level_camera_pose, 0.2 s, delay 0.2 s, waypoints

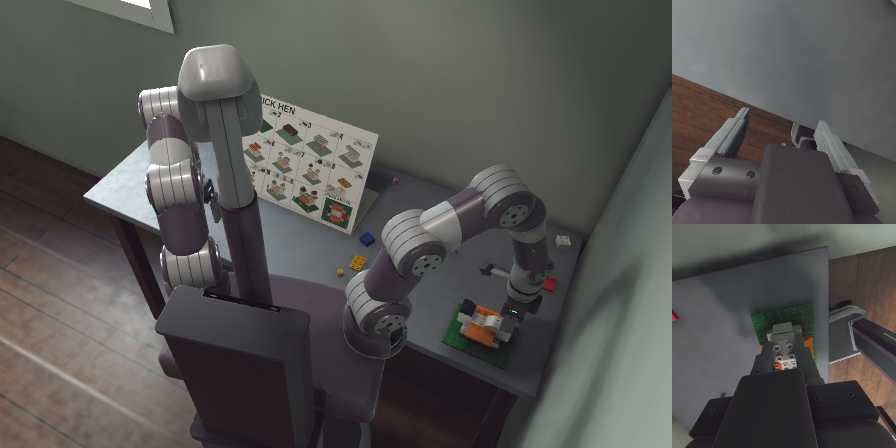R 406 1146 704, 0 100 0, -46 0 -89, 30. L -372 1152 1048, 0 100 0, 97 0 -24, 94. Base. Camera 1252, 0 75 66, 100 0 0
R602787426500600500454500411030 L407788512500600500597500476094 B500500500

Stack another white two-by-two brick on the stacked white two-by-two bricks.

R601788426500600500453500412000
